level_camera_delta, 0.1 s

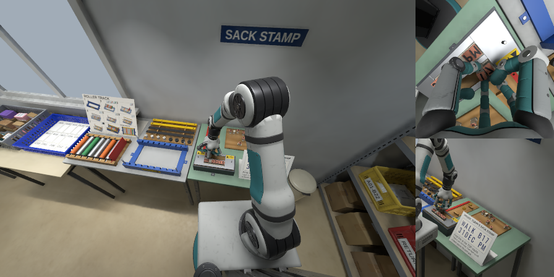R 11 756 480, -13 98 -13, 22 16 96, 26, tips 0 -26 147, 26 -9 109, 11 15 147, -11 15 147, -26 -8 108. Base. Camera 851, 0 78 62, 100 0 0

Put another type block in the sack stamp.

R500497500500500500501t500500500i500500500m500500500r500500500l500500500 B500500500
